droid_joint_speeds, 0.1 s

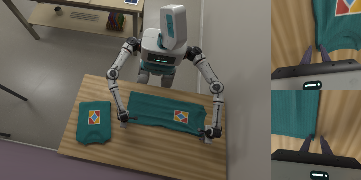R joints 91 20 -107 53 102 -79 -59, 601 -191 25, -3 0 -100, 100 1 -3, 38. L joints 94 35 -121 39 115 -77 -90, 598 430 25, -3 0 -100, -100 -1 3, 34. Torso joints 323. Base. Camera 858 -58 1384, -38 -7 -92, -19 98 0

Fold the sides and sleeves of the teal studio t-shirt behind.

[0.24, -0.01, -0.02, 0.09, 0.07, -0.19, 0.09, 0.66, 0.31, 0.20, -0.01, 0.37, -0.06, -0.06, 0.13, 0.67, -0.035, 0.000, 0.000, 0.00]
